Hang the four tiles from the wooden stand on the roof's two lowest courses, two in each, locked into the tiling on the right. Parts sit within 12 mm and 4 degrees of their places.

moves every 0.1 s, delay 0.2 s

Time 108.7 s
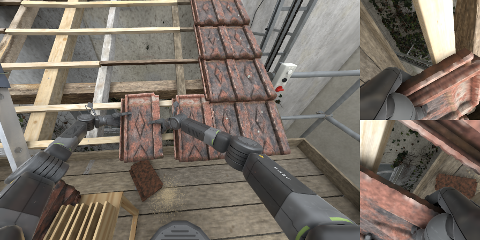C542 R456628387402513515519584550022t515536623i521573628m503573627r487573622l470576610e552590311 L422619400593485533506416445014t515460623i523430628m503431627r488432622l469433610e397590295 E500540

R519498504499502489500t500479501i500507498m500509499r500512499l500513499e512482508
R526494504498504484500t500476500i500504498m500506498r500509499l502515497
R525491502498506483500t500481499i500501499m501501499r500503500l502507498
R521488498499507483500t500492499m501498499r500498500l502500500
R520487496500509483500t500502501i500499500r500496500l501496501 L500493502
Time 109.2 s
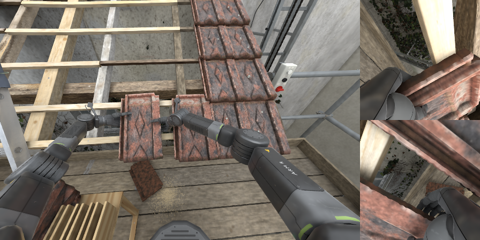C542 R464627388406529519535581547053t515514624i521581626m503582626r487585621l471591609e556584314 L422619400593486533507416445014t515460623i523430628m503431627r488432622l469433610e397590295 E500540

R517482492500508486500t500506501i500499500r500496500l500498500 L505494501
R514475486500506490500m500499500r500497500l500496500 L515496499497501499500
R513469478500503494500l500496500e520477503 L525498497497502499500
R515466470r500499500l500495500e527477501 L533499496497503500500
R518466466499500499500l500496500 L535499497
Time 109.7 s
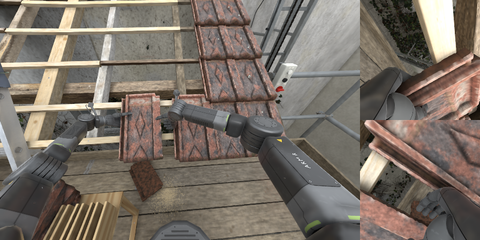C542 R474618384419550530559570541051t515514624i521580625m504579625r487580622l472587609e562573316 L424620399594487532507417445014t516459623i523430628m503431627r488433622l469433610e397590294 E500540

R520466464 L535499498497501499500
R518470470501496497500 L533498500
R515476481504491492500 L535496502
R513482491506488488500 L540496503
R513485495506487487500 L541496503
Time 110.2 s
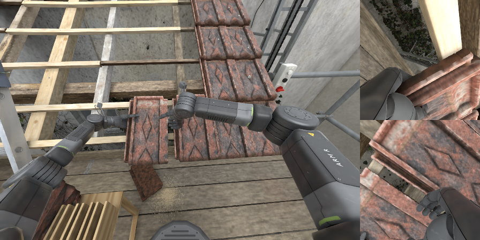C542 R483602369421554530561566543050t515514624i521579625m504579625r487580622l473582609e577562316 L436622398595489528507417445013t516460622i523430628m503432627r488433622l469434610e396592293 E500540

R513485495507487486500e506478498 L537496503
R513484495507487486500e507476497 L533496503
R513483495507487486500 L530496503
R513484495507488486500 L529496502
R511488496505490490500 L527496502e502498504
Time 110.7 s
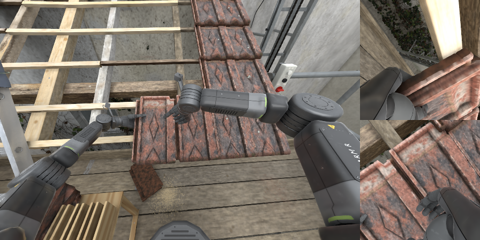C542 R490594365431569520563544564050t515514624i521579625m504579625r487580622l473582609e581552315 L446622399595489529507417445013t516460623i524431628m503432627r488433622l469434610e398594293 E500540

R507494499502495495500 L523496502
hold
R500500501500500500500
hold
hold
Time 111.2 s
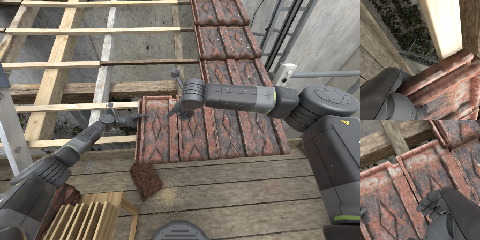C542 R493590363437576517560533573050t515514624i521579625m504579625r487580622l473582609e583546313 L449622399595489529507417445013t516460623i524431628m503432627r488433622l469434610e398593294 E500540

hold
R506494499503495495500 L507498502498500499500t503483494i499507499m501506499r500501500
R510488496506490489500 L501499501499500500500t501494498i500502499m500502499l500501500
R513484495507488486500 L495500501500500501500t500501500i500499500m500499500r500500499l500499500
R511484495507488486500 L491501500500500501500t500501500i500499500r500499500l500498500
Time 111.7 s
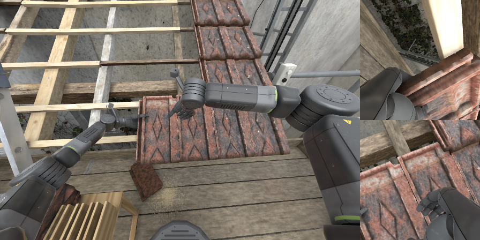C542 R494589363440578517558528577050t515514624i521579625m504579625r487580622l473582609e583546313 L449622398595489529507417445014t515460623i523430628m503431627r487432622l469434610e398594293 E500540

R510484495507487486500 L491501500t500501500i500499500m500498500r500499500l500498500
R509485494507487486500 L491502499t501501500i500499500r500498500l500497500
R509484494507488485500e508481492 L480502497t501505500i500496499m500496499r500495500l502495500
R510484494507488486500e508481491 L466502495t501515501i499491498m501492498r501490499l503490499
R510484494507488486500e509484491 L457501492t501523500i499488497m501490498r501490499l502487499
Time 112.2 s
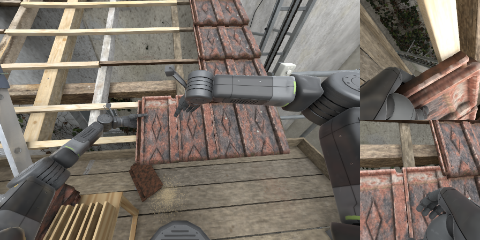C542 R500581359458589516543504590050t515514624i521579625m504579625r487580622l473582609e586538310 L446621399595488529507418444023t515465624i524426628m503428627r487429622l468430610e396594293 E500540

R510486495507487486500e508486491 L459499488499501501500t500524500i498488497m501485498r500485500l502487500
R510485495507487486500 L466491478i498492499m500488499r500486500l502490500
R510486495506489487500 L472482467i499497500m500495500r500492500l502496500
R506491496504493492500 L477476458499499499500r500499500l501498500
L479475457499497496500m500502500r500503500l500498499
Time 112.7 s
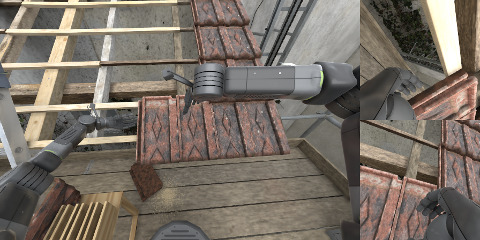C542 R507573356477595521521484597050t515514624i521579625m504579625r487580622l473582609e590529306 L427618391595490529508417444067t515493624i521411625m504410625r488409622l472412609e389591287 E500540

L481480467497493492500m500501500e470484458
L481485479496490488500e479486466
L481488487496488486500
L481489490496488487500
L488494494497492492500
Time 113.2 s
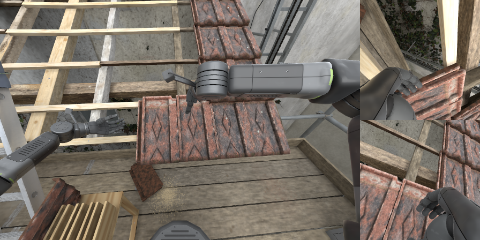C542 R509572356481596522516481597050t515514624i521579625m504579625r487580622l473582609e591528305 L417606375589480541504414449068t515495624i521411625m504412625r488411622l473413610e372584266 E500540

hold
hold
L498501502500500499500
hold
hold
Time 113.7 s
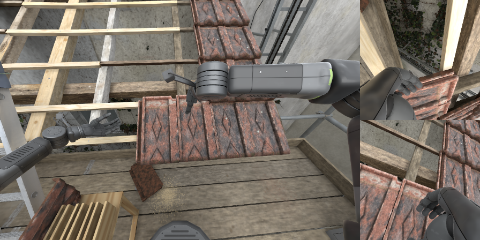C542 R509572356481596522516481597050t515514624i521579625m504579625r487580622l473582609e591528305 L413604373583473549500412452068t515495624i521411625m504412625r488411622l473413610e369582260 E500540

hold
hold
R497500501 L499502502
R497500502 L498503503
R497500502
hold
